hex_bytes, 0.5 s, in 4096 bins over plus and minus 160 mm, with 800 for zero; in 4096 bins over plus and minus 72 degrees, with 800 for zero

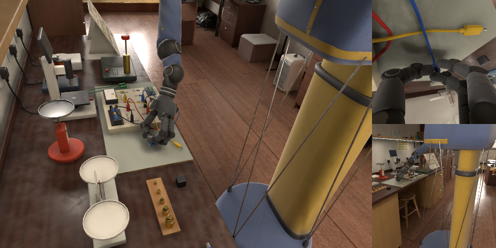R -68 638 743, -23 79 -57, 73 -25 -64, 0, tips 0 -11 157, 15 14 161, -15 1 156. Base. Camera 1431, 5 59 81, 100 -9 0

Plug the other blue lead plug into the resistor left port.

7398656E3800800800FFB8007A984180084683D80085182D800800800
